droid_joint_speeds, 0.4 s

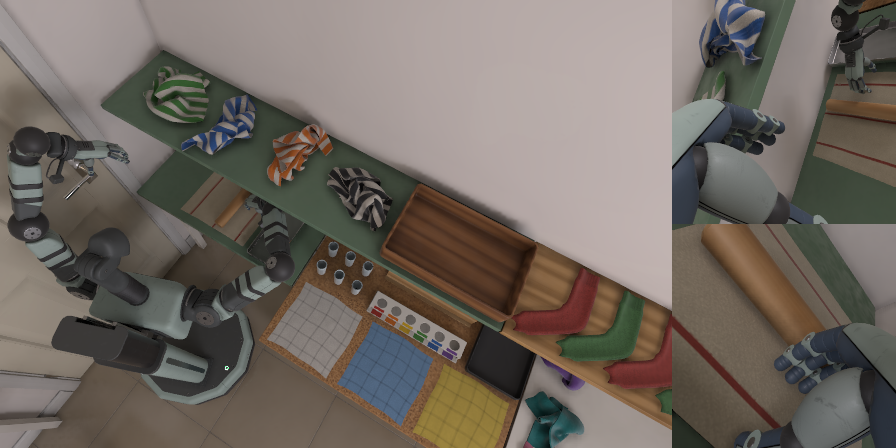R joints 145 49 32 99 27 -42 -93, 497 -232 28, 2 2 -100, 36 93 3, 53, tips 12 7 104, 18 72 106, 3 72 105, -11 72 102. L joints 170 14 38 43 -46 -103 22, 347 103 462, 6 5 -100, -66 76 0, 81, tips 13 10 103, 18 -89 104, 3 -90 105, -11 -90 102. Torso joints 438. Base. Camera -144 -602 1431, 42 3 -91, 19 -98 6

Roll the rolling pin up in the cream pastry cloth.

[-0.02, -0.02, -0.01, 0.01, 0.00, 0.04, -0.01, 0.34, 0.000, 0.000, 0.000, 0.000, 0.000, 0.000, 0.000, 0.000, 0.000, 0.000, 0.000, 0.000, 0.00, 0.00, 0.00, 0.00, 0.00, 0.00, 0.00, 0.00, 0.000, 0.000, 0.000, 0.000, 0.000, 0.000, 0.000, 0.000, 0.000, 0.000, 0.000, 0.000, 0.000, 0.000, 0.000, 0.000]
